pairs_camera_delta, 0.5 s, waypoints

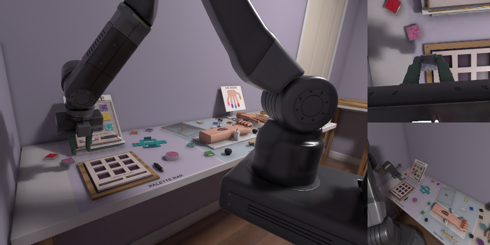R -311 77 593, -25 82 52, 80 -13 59, 29. Base. Camera 318, 5 -96 -27

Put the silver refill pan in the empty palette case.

position x=+68 y=+13 z=+45 rotation rx=-0.1 ry=+0.8 rz=+0.2 grip=-6 | base forward=+0 left=+0 turn_left=+0.0
